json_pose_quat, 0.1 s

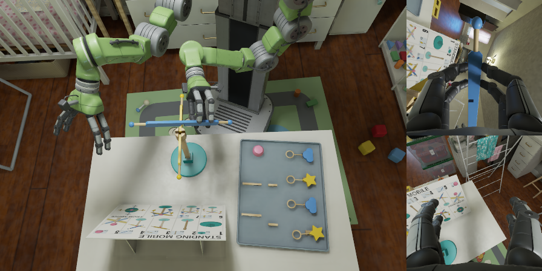R 726 -199 419, 71 0 -71, 0 -100 -1, 126, tips 18 -74 147, 18 74 147, -18 74 147, -18 -74 147. L 524 87 373, 83 55 -4, -15 29 94, 17, tips 19 17 146, 18 -16 146, -18 -17 146, -18 17 145. Base. Camera 871 306 1201, -34 -22 -91, -42 91 -7
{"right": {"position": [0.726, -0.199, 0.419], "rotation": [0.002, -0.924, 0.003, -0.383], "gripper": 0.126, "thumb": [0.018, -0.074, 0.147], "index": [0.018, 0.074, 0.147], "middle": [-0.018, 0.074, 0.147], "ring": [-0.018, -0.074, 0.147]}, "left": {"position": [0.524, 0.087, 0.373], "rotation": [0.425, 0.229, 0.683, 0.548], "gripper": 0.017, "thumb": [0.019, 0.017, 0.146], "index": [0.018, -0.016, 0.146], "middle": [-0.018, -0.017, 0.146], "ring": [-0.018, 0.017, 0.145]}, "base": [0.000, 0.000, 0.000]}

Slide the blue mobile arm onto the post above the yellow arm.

{"right": {"position": [0.727, -0.199, 0.419], "rotation": [0.001, -0.924, 0.002, -0.384]}, "left": {"position": [0.521, 0.069, 0.336], "rotation": [0.393, 0.347, 0.617, 0.587], "gripper": 0.003, "thumb": [0.019, -0.007, 0.133], "index": [0.018, 0.019, 0.126], "middle": [-0.018, 0.016, 0.128], "ring": [-0.018, -0.017, 0.127]}}
